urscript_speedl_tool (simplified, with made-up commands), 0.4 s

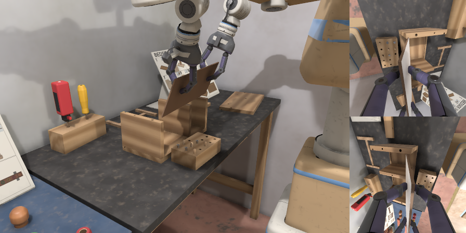R 109 200 907, -37 93 -3, 80 30 -53, 0, tips 0 -6 145, 0 8 146. L 15 202 760, -11 93 34, -80 -29 53, 0, tips 0 6 146, 0 -8 146. Base. Camera 430, 0 36 93, 100 0 0

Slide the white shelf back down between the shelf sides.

right: speedl(in_tool([0.000, 0.003, -0.002, 0.00, 0.00, 0.00]), a=5)
right: rq_move(255)
right: set_thumb([0.000, 0.000, 0.000])
right: set_index([0.000, 0.000, 0.000])
left: speedl(in_tool([0.000, -0.003, -0.002, 0.00, 0.00, 0.00]), a=5)
left: rq_move(255)
left: set_thumb([0.000, 0.000, 0.000])
left: set_index([0.000, 0.000, 0.000])
set_base([0.015, 0.000, 0.001])
